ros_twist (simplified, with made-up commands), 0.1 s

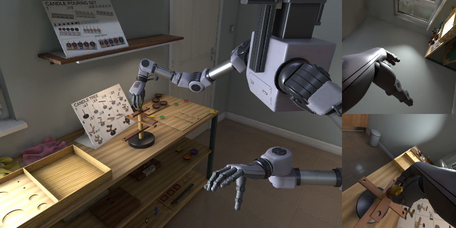R 574 -449 252, 0 0 -100, 53 85 0, 25, tips 15 25 125, 22 66 126, 5 65 125, -11 40 66, -27 38 59. L 314 365 309, 59 53 -61, -77 13 -62, 96, tips 15 12 123, 26 -105 124, 5 -106 125, -16 -106 122, -40 -102 103. Base. Camera 533 897 851, -10 -89 -44, -99 10 1

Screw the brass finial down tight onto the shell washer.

right_twist: {linear: {x: -0.003, y: -0.003, z: -0.001}, angular: {x: 0.00, y: 0.00, z: -0.43}}
right_gripper: {position: 0.009}
right_thumb: {thumb_x: 0.004, thumb_y: 0.032, thumb_z: -0.008}
right_index: {index_x: -0.005, index_y: -0.012, index_z: -0.005}
right_middle: {middle_x: 0.000, middle_y: -0.011, middle_z: -0.003}
right_ring: {ring_x: 0.000, ring_y: 0.000, ring_z: -0.010}
right_little: {little_x: 0.000, little_y: 0.000, little_z: -0.010}
left_twist: {linear: {x: 0.000, y: 0.000, z: 0.000}, angular: {x: 0.00, y: 0.00, z: 0.00}}
left_gripper: {position: 0.096}
left_thumb: {thumb_x: 0.000, thumb_y: 0.000, thumb_z: 0.000}
left_index: {index_x: 0.000, index_y: 0.000, index_z: 0.000}
left_middle: {middle_x: 0.000, middle_y: 0.000, middle_z: 0.000}
left_ring: {ring_x: 0.000, ring_y: 0.000, ring_z: 0.000}
left_little: {little_x: 0.000, little_y: 0.000, little_z: 0.000}
cmd_vel: {linear: {x: 0.000, y: 0.000}, angular: {z: 0.00}}
